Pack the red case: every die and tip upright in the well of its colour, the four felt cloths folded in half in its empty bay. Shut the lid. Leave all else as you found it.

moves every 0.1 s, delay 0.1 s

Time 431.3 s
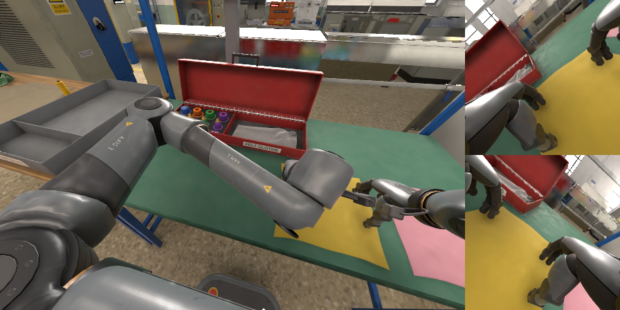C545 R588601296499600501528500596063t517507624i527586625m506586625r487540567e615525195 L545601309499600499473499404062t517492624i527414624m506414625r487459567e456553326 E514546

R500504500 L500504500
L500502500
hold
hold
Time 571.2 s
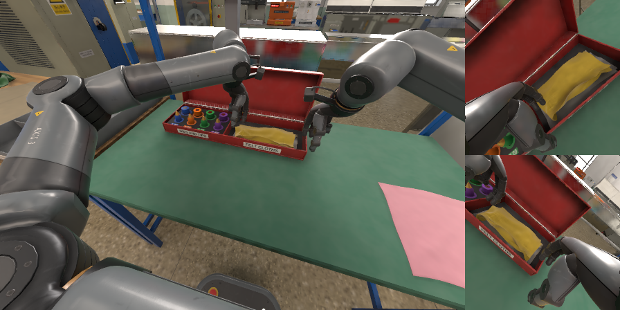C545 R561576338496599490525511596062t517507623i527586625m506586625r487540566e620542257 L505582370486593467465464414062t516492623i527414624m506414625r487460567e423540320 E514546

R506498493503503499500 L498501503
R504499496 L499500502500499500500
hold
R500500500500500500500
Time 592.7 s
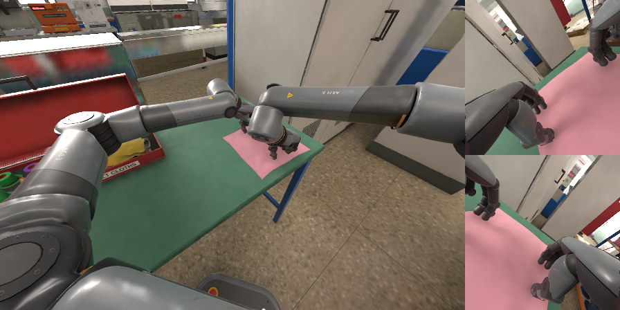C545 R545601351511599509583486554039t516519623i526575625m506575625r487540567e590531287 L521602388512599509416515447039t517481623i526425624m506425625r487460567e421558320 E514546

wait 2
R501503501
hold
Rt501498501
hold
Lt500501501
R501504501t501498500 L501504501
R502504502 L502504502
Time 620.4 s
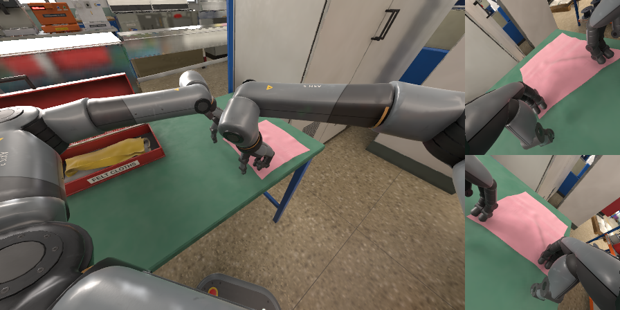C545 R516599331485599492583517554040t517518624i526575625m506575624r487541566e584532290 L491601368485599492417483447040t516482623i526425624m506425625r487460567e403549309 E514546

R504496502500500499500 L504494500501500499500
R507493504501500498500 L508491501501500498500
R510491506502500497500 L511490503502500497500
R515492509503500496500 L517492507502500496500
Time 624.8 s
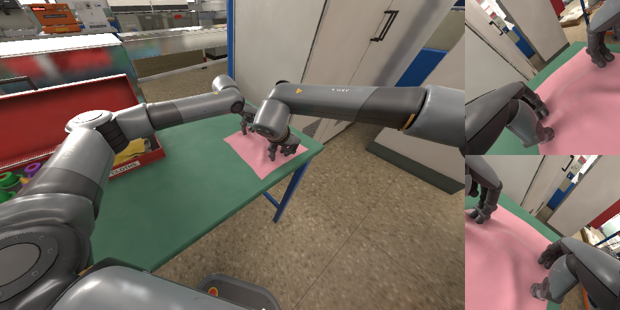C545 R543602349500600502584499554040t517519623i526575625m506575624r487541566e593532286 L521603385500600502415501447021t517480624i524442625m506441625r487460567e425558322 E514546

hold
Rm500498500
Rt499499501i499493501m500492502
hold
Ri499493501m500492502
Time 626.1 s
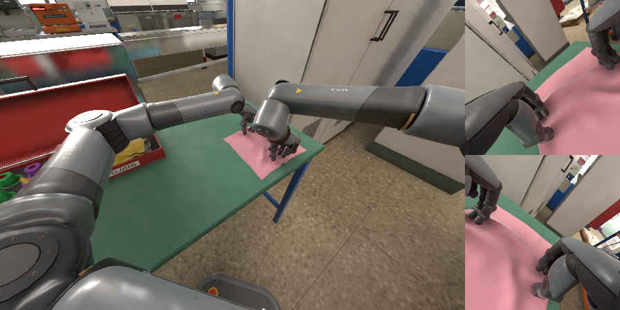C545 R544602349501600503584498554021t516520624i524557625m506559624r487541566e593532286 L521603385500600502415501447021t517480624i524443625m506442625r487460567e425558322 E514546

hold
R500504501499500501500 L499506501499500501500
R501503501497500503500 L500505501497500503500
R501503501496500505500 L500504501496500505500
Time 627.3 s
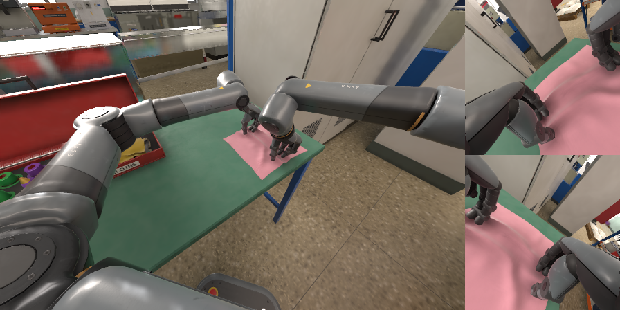C545 R544602349493600498584507554023t516518624i524557625m506558624r487541566e595533284 L521603385494600497416493447022t518481624i524443625m506442624r487460567e429556323 E514546

hold
R500500500
R500501500498500500500 L500501500499500501500
R500502500496500501500 L501502501497500502500
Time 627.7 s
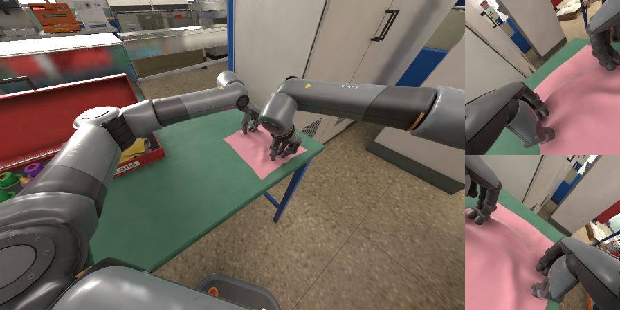C545 R544602349493600497584508554023t516518624i524557625m506558624r487541566e595533284 L521603385493600497416493447022t518481624i524443625m506442624r487460567e429556323 E514546

R501503501496500503500 L501503501496499503500
R501504500497500504500 L501503501496499504500
R501504500497500504500 L500503500497500504500
R500503500 L500504500498501503500
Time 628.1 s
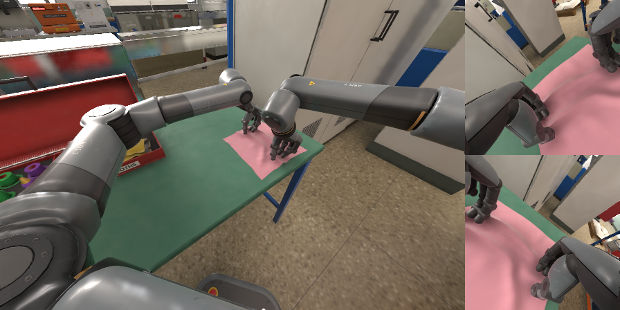C545 R544602350488599493583514553023t516518624i524556624m506558624r487541566e596534284 L521603386489599492417486447022t518481624i524443624m506443624r487460567e433556324 E514546

R499503499498499502500 L500504500499500502500
L499503499
R500500501500500499500 L500500500500500500500
hold
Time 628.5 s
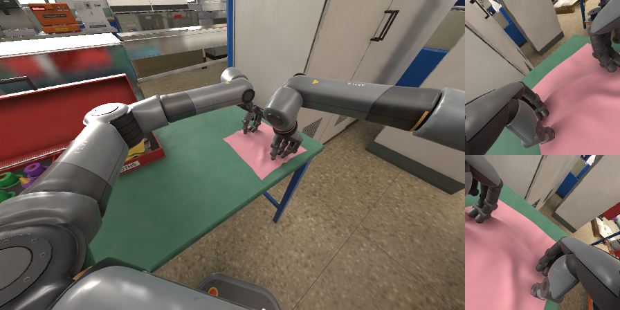C545 R544602350487599492583515554023t516518624i524557624m506558624r487541566e596534284 L521603386487599491417485447022t518481624i524443624m506443624r487460567e434555324 E514546

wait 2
R500501500
L500501501
R500502500 L500502500
R500503500 L500503500
hold
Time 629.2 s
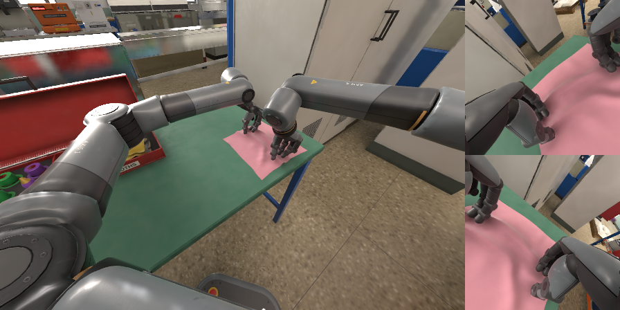C545 R544602350488599492583514554023t516518624i524556624m506558624r487541566e596534284 L521603386488599492417485447021t518481624i524444624m506443624r487460567e434555325 E514546

R499503500 L499504500
hold
R498503499
R498503498 L498504499
R497503498 L497503499
R496503497 L497503498
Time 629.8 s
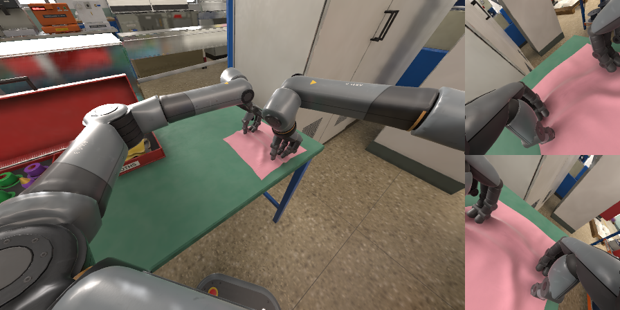C545 R544602350488599493583514553024t516518624i524558625m506558624r487541566e596534284 L521603386488599492417485447022t518481624i524443625m506443624r487460567e433555324 E514546

R494503496 L496504498
R494502496499500501500 L496504497
R493503496 L495504497
R494502496 L495504497
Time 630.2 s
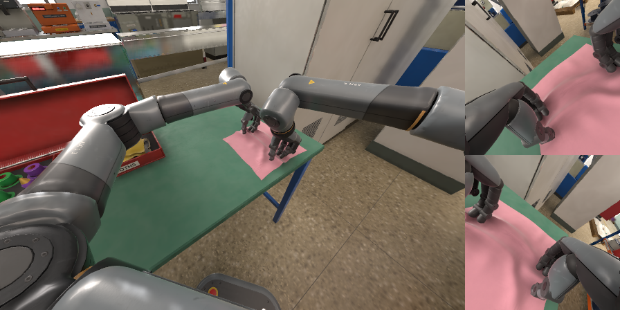C545 R542601349488599493583514553025t516518624i525561625m506558624r487541566e595534284 L520603385488599492417486447023t518481624i525441625m506442624r487460567e432555324 E514546

R493502496 L495503497
R494502497 L495503497
R494502497 L495503498
R495501497 L496503498
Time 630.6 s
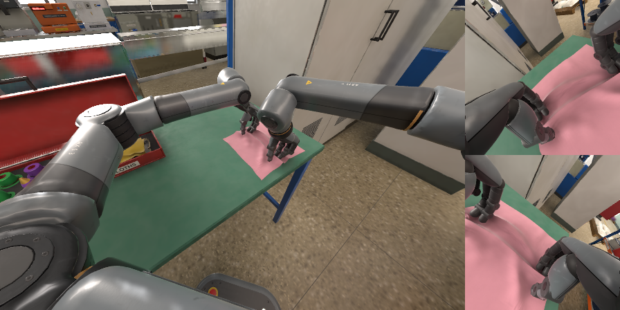C545 R540601347487599492583515553025t516518624i525560625m506558624r487541566e594534285 L518603384488599492417486447023t518481624i525441625m506442624r487460567e430555324 E514546

R496501497
R497502498 L497503499
hold
hold
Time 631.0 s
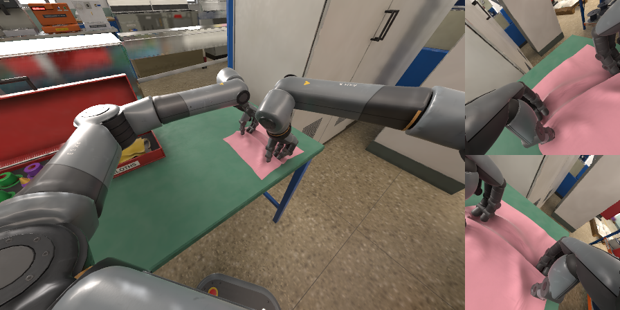C545 R539601347487599492583515553024t516518624i525559625m506558624r487541566e594534285 L518603384488599492417485447023t518481624i525441625m506442624r487460567e429555323 E514546

hold
R498502499501500498500 L498503499501500498500
R498503499502500496500 L497504499502500496500
R497503498503500495500 L496504498503500496500
R497503498503500495500 L497504498503500496500
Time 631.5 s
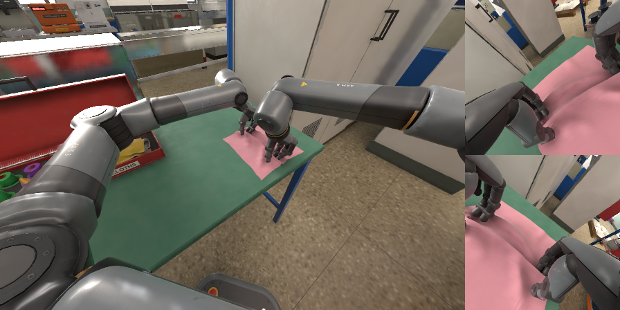C545 R539602347492600495584509553024t516518624i525560625m506558624r487541566e593533286 L518603383493600495416491446023t518481624i525441625m506442624r487460567e426556322 E514546

R498503499503500495500 L497504499503500496500
R498503499502500496500 L497504499502501497500
L498504500501501498500
hold
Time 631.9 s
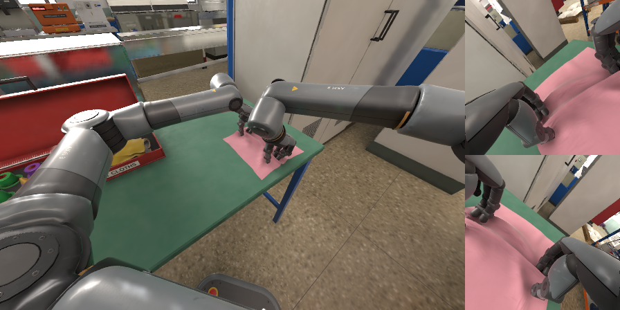C545 R539602346498600499584503554025t516518624i525560625m506558624r487541566e591532287 L518603383498600498415497447023t518481624i525440625m506442624r487460567e423558321 E514546

hold
Lt502489499
L498503500t503481500
hold
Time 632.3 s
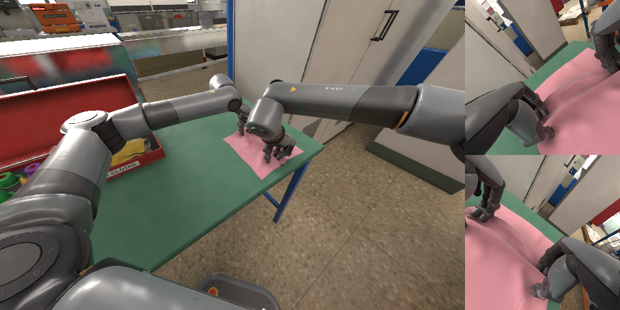C545 R539602346498600499584502554024t516518624i525560625m506558624r487541566e591532287 L518603383499600498415498447011t520469624i525441625m506442624r487460567e423558321 E514546

hold
hold
hold
hold
hold
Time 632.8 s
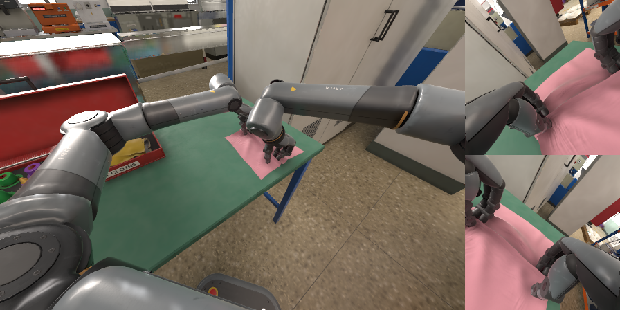C545 R539602346498600499584502554025t516518624i525560625m506558624r487541566e591532287 L517603383499600498415498447005t521463624i525441625m506442625r487460567e423558321 E514546

hold
Rt503517500
Rt503519500
Rt503518499
hold
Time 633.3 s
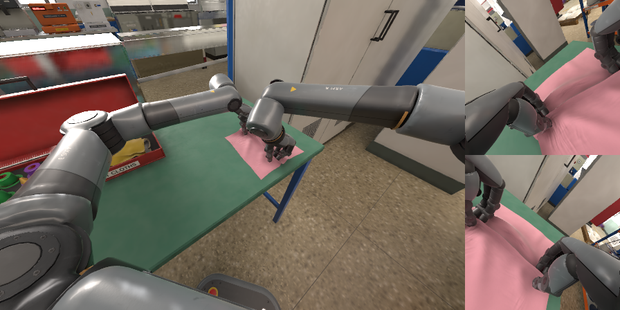C545 R539602346498600499584502554008t519534624i525560625m506558624r487541566e591532287 L518603383499600498415498447005t521463624i525441625m506442625r487460567e423558321 E514546

hold
Rt500501500
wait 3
R499499500t498493500i500503499m500505500 L499500500t495506499i500497499m500496500
R500497500500500499500t498487500i501510499m500511500 L499497500500499500500t495514499i501491499m500489500
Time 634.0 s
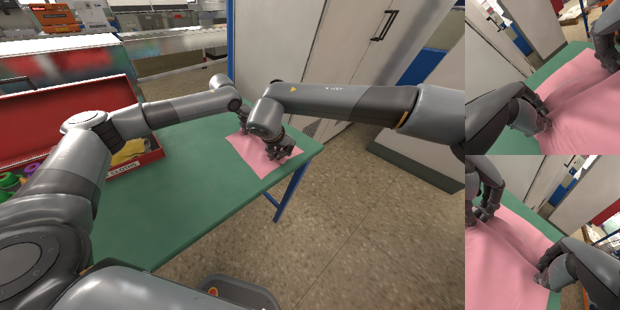C545 R539602346498600499584502554005t519538624i525560625m506558624r487541566e590532287 L517603383499600498415498447005t521463624i525441625m506442625r487460567e423558321 E514546

R500495501t498483500i502516499m500516500 L499495500t496517499i502483498m500481499
R500494500500500501500t499485500i501514500m500514500 L500494500500500501500t499515500i501485500m500483500
R501495500 L501495500m500491500
R501497500499500501500 L501497500t501504500i500498501m500498500
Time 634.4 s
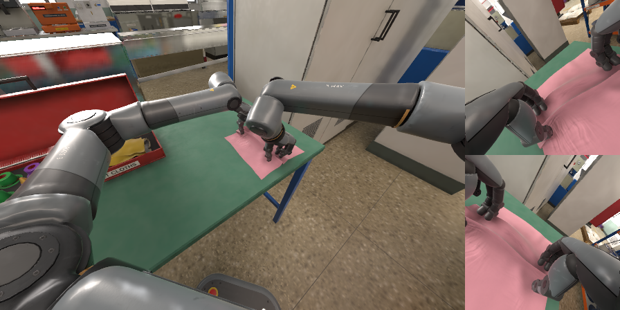C545 R539600346497600499584503554040t517519624i526575624m506575624r487541566e591531286 L517601383498600498416497446041t516481624i526424624m506423624r487460567e423557321 E514546

L500498500499500501500m500501500
R500499500499500501500 L500499500
R500499500499500502500 L501499500499500501500
R501499500499500502500 L501499500499500502500
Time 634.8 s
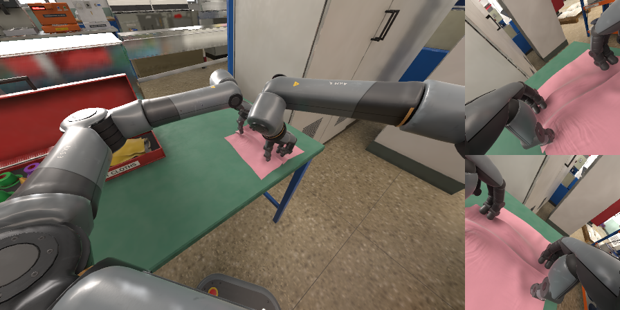C545 R539599346496600498584505554042t517518624i526576624m506576624r487541566e592531286 L517601383497600497416495446041t517482623i526424625m506424624r487460567e424556321 E514546

R501500500499500502500 L501499500499500503500
R500500500498500503500 L501500500498500503500
R500500500498500503500 L500501500498500503500
R501501501498500503500 L501501500498500503500
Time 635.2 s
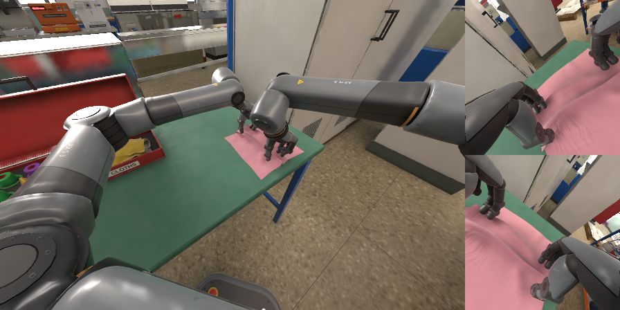C545 R539599346492600495584509553042t517518624i526576624m506576624r487541566e593532285 L518601383492600494416490446041t517482623i526424625m506424624r487460567e426556322 E514546

R501502500498500503500 L501502500498500503500
R501502500498500503500 L501502500498500502500
R501503500 L500503500499500502500
R500503500499500501500 L500504501
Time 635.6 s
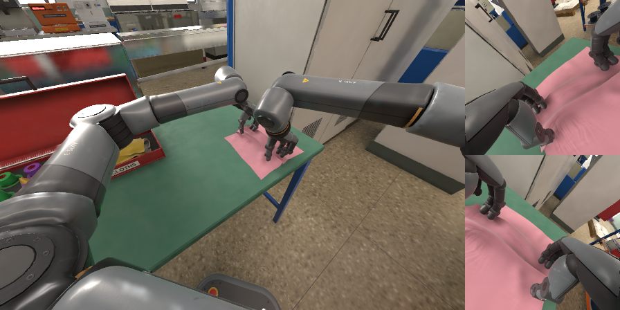C545 R539600346488599493584514553042t517518624i526576624m506576624r487541566e594533285 L518601383489599492417486447041t517482623i526424625m506425624r487460567e429555323 E514546

R500503500 L500504501499500501500m500499501
R500503501 L500503500
R500502500
hold
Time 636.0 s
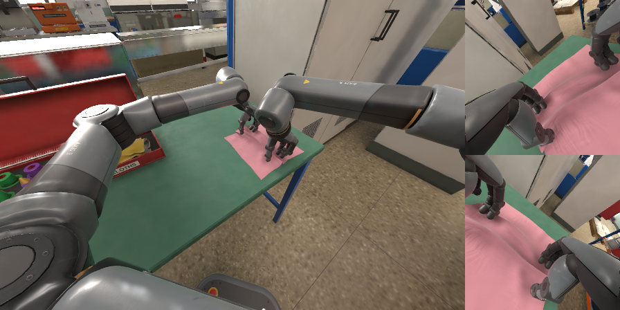C545 R539601347488599492583515553042t517518624i526576624m506576624r487541566e594534285 L518602383488599491417485447041t517482623i526424625m506424625r487460567e429555323 E514546

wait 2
R500501500500500501500 L500501500500500501500i500499500
R500502500498500503500 L501502500499500503500
R501502500497500504500i500499501 L501502500497500504500
R501503501497500505500 L501502501496501505500
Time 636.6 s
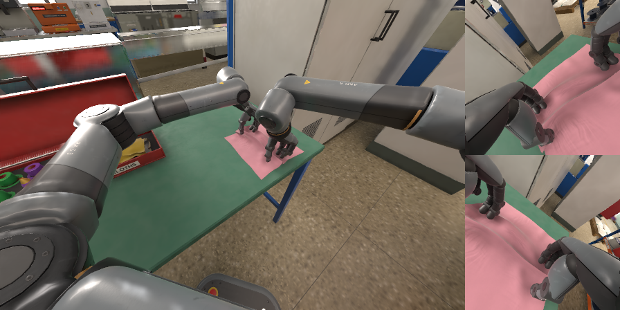C545 R539601347485598491583518553042t517518624i526577624m506576624r487541566e595534285 L518602384485598490417482447041t517482623i526424625m506424625r487460567e431555324 E514546

R501503500497499505500 L501503500496501505500
R500503500496499504500 L501503500497500504500
R499503500497500503500 L500503499498500503500
R499504499498500502500
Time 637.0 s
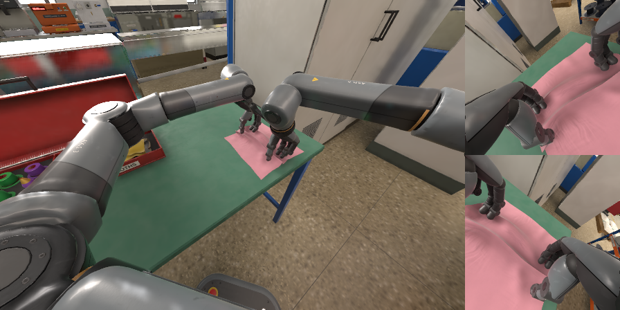C545 R539600347480597488582524552042t517517624i526576625m506576624r487541566e596535284 L518602384480597487418476448042t517482623i526424624m506424625r487460567e435554325 E514546

R498503499
R497503498 L498503498
R496503497 L497503497
R494503497i500499499 L496503497m500500499
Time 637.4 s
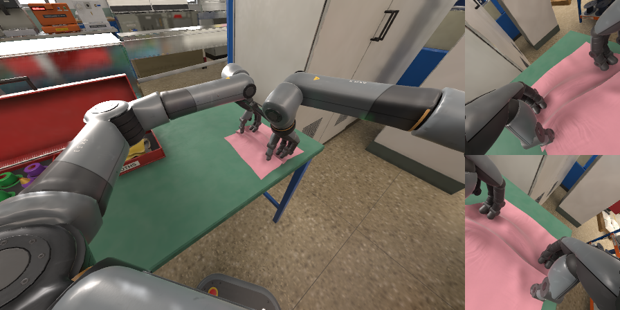C545 R539600347479597487582524552043t517517624i526577625m506576624r487541566e596535284 L517602383480597487418476448042t517482623i526423625m506424625r487460567e434554325 E514546

R494502496i500497499 L496503497i500501500
R494502496 L495503497i500502500
R494501496i500496500 L495503497i500504500
R494501496 L495502497
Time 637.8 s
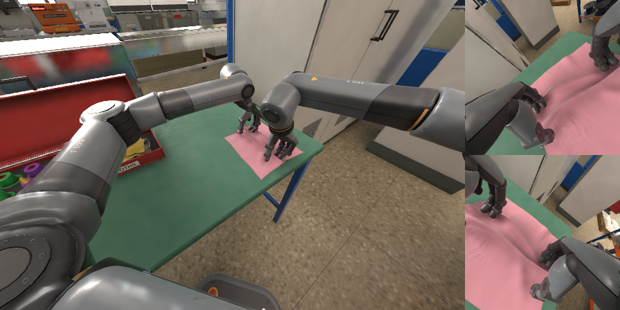C545 R537600345479597487582524552043t517517624i526577624m506576624r487540566e596535284 L516602382480597487418476448043t517482623i527420625m506424624r487460567e432554324 E514546

R495501497 L494502497i499505500m500500501
R495501497 L494502497i500505500
R495501497 L495502498
R496501497 L496502498
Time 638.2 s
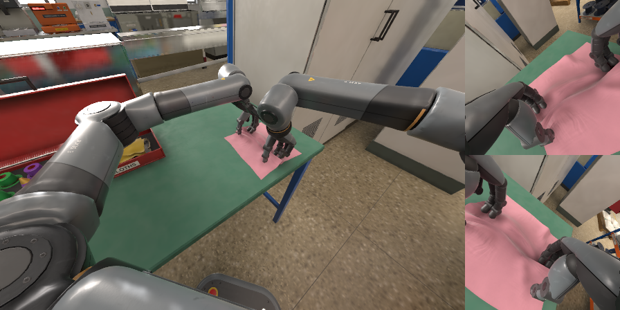C545 R535600344479597487582525552042t517517624i526576625m506576624r487541566e595535285 L515602381480597487418476448042t517482623i526424625m506424625r487460567e431554324 E514546

R497501498
R497501498 L498501499
L498501499
hold
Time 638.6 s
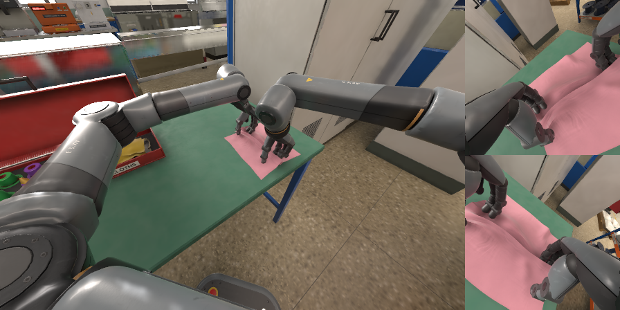C545 R534600343479597487582525552042t517517624i526576625m506576624r487541566e595535285 L514602381479597486418475448041t517482623i526426625m506423625r487460567e430554323 E514546

Lm500501500
Li500498500
hold
hold
Lm500502499
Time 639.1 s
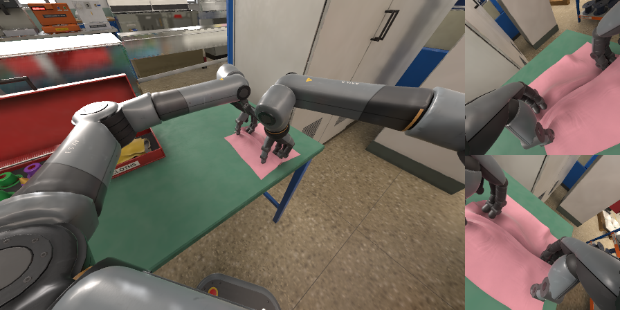C545 R534600343479597487582525552042t517517624i526576625m506576624r487541566e595535285 L514602381479597486418475448041t517482623i526425625m506425624r487460567e430554323 E514546

Li500498500
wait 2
R500501500501500499500t500504500i500496500m500497501 L500501500500500499500t500497500i500503500m500502501
R501501501501500498500t500509500i499491500m500492501 L501501501501500498500t500492500i499509500m500508501
R501501501501500498500t500512500i499488500m500488500 L501501501502500498500t500489500i499512500m500511500
R502501502501500498500t500511500i499488500m500487500 L500501501502500498500t500489500i499512500m500512500
